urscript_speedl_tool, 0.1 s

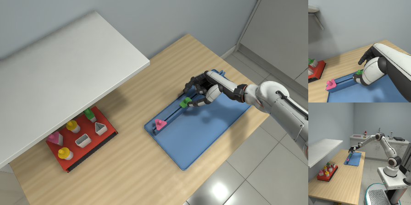R 132 712 392, -73 67 -14, -19 0 98, 26, tips 22 33 177, 22 100 178, 9 61 105, -14 57 94, -31 55 85. Base. Camera 839, -2 89 46, 100 2 0

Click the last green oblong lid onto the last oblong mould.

speedl(in_tool([-0.021, 0.007, 0.036, 0.00, 0.00, 0.00]), a=5)
rq_move(216)
set_thumb([0.001, 0.049, 0.000])
set_index([0.002, -0.046, 0.001])
set_middle([0.000, 0.000, 0.000])
set_ring([0.000, 0.000, 0.000])
set_little([0.000, 0.000, 0.000])
set_base([0.000, 0.000, 0.00])
